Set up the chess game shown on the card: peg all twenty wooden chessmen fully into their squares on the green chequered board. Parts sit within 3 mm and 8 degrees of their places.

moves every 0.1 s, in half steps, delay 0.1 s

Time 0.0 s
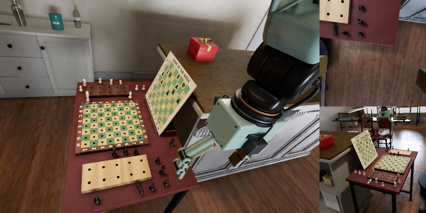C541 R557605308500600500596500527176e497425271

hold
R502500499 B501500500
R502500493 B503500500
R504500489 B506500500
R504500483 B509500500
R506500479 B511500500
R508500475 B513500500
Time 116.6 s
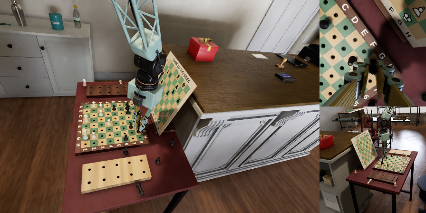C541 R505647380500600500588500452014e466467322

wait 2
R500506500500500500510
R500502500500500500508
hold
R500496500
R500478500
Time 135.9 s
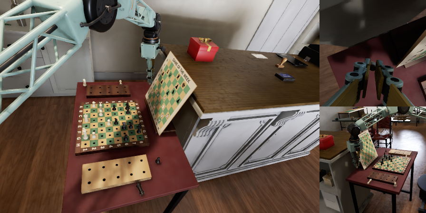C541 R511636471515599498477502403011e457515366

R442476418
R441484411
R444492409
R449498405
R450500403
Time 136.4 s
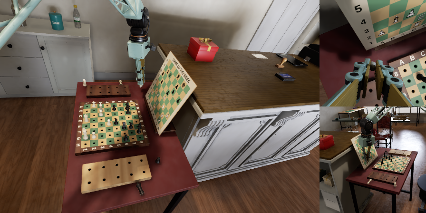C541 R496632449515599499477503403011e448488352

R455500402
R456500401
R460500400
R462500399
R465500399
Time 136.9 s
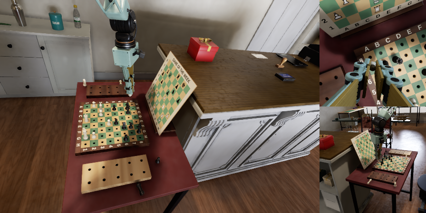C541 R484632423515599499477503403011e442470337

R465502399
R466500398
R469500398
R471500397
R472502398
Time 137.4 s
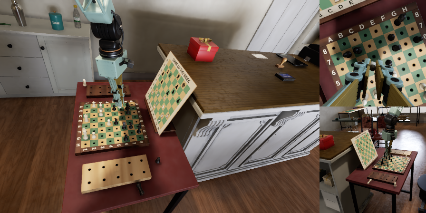C541 R475632396515599499477502403011e437457323

R474504397
R475506398
R476514400
R477520404
R481524425
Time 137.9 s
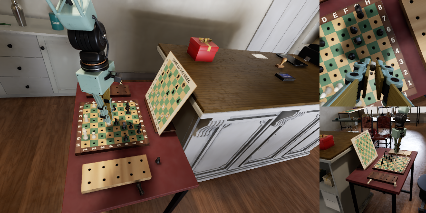C541 R468634368515599499477502403011e434449311

R487524451
R495518475
hold
R499500498
hold
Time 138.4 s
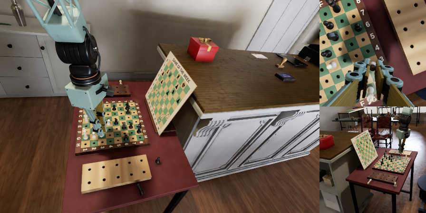C541 R465638359514599497477500403011e435449311

hold
R501512502
R503528500
R500542500
R499548498
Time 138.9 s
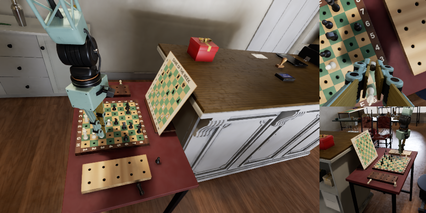C541 R466641359514599497477500403011e436451314

R500542500
R500532500
R500522500
R500522500
R500518500
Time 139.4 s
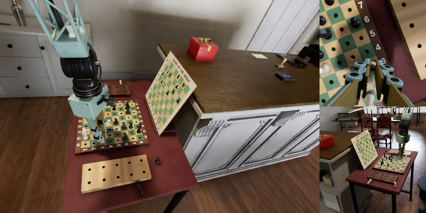C541 R465650359514599497477500403011e439456321

hold
hold
R498508501500500503510
R500504500501502502509
hold
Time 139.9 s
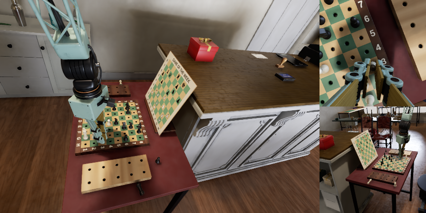C541 R465651359514599497477500403016e439457322

R500496500
R500478500
R500460500
R502452499
R506458495500502503500
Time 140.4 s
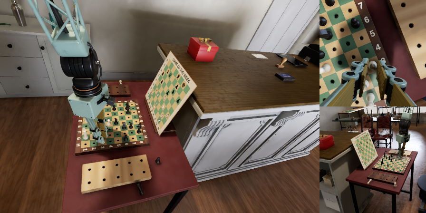C541 R465647359514599497476501403021e438455319

R520472480502508512500
R534486466505516519507
R544498456506520523500
R545500454508520525500
R547500453508520525500
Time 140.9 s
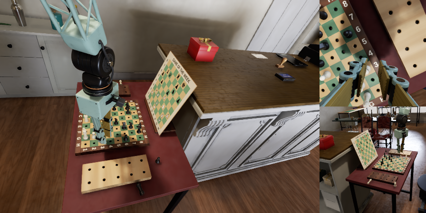C541 R472641351500600500465500406027e450450305

R548500452511522525500
R547500453512522524500
R548500452512522524500
R547500453512522524500
R547502453514520522500
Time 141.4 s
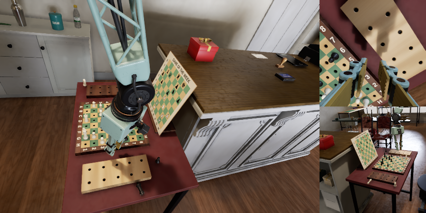C541 R484640340481598512449500414027e466451295

R547502453514520520500
R547502453515522518500
R547504453517522520500
R548506452517522520500
R550508450518522519500
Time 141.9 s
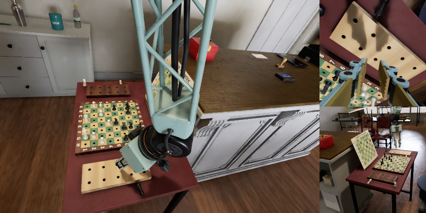C541 R496641328467589531433501426027e487455279

R550510450518522519500
R551514449521522519500
R551520449523522518500
R550524450521522516500
R540528464517518511500
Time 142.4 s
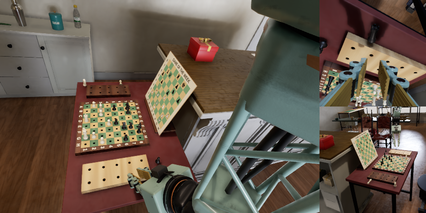C541 R511645313461573556418500443027e516470256

R526528475512512508500
R512518487505508503500
hold
hold
hold
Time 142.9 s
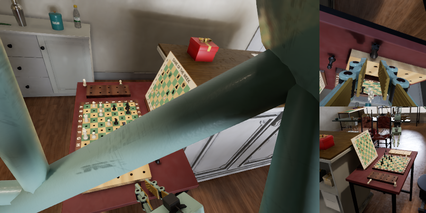C541 R516649308462566565414500450027e524478249

R500518500
R500534500
R502540499
R500530500
R500524500
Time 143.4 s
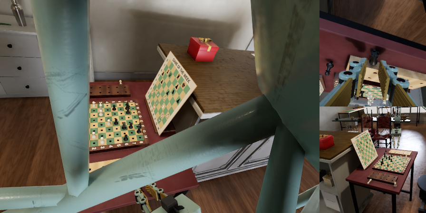C541 R516655308462567564414500450027e529483250

R500520500
hold
R500504500
hold
R500502500500500500487
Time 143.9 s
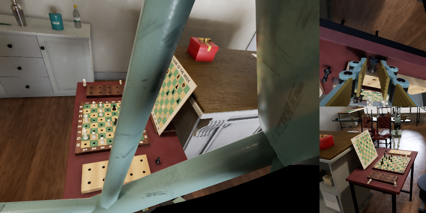C541 R516659308463567564414500450027e530485251

hold
hold
hold
hold
hold
